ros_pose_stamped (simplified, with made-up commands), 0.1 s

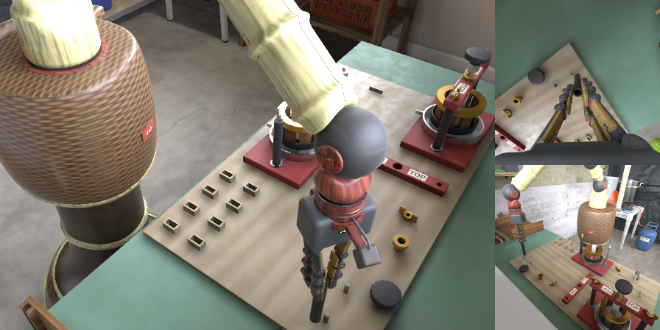R 669 -362 907, 0 0 -100, -81 -59 0, 17. Camera 662 -780 1530, -19 70 -69, 96 26 0
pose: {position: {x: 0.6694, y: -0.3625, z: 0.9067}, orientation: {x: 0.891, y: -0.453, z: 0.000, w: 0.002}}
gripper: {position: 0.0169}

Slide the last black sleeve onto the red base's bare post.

pose: {position: {x: 0.6640, y: -0.3270, z: 0.9330}, orientation: {x: 0.891, y: -0.453, z: -0.002, w: 0.002}}
gripper: {position: 0.0100}
